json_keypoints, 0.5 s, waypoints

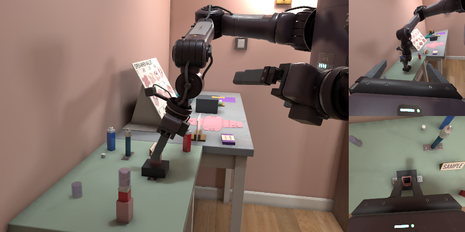R 499 -177 58, 37 -12 -92, -30 -95 1, 25. L 342 120 278, 29 -95 -13, -90 -22 -37, 110. Base. Camera 579 622 359, -15 -96 -24, -99 15 3
{"right": {"points": [454.2, -162.7, 168.9, 505.6, -156.0, 58.3, 492.2, -198.8, 58.6]}, "left": {"points": [307.6, 233.3, 293.8, 283.6, 105.1, 253.9, 400.7, 133.9, 302.4]}, "base": [0.0, 0.0, 0.000]}

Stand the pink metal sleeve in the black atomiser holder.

{"right": {"points": [453.8, -163.4, 163.3, 507.4, -149.5, 52.7, 489.6, -206.6, 53.1]}, "left": {"points": [307.9, 233.2, 293.7, 284.0, 104.9, 253.7, 401.0, 133.8, 302.4]}, "base": [-0.8, 0.1, 0.000]}
